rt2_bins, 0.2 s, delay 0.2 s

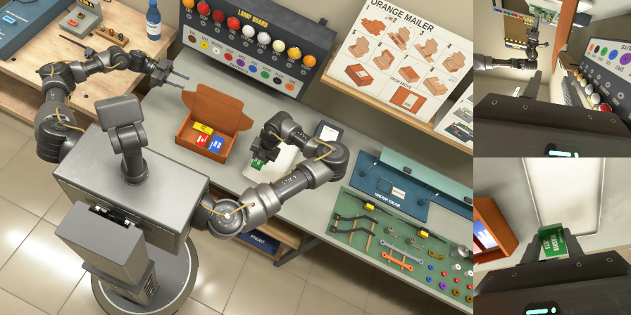R 493 -295 110, 6 0 -100, -5 -100 0, 44. L 589 117 252, 3 -100 0, 100 3 1, 40. Base. Camera -244 -242 1369, 48 3 -88, 38 -91 18

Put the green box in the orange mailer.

0 130 136 129 126 129 84 161 128 128 128 128 128 128 161 128 128 128
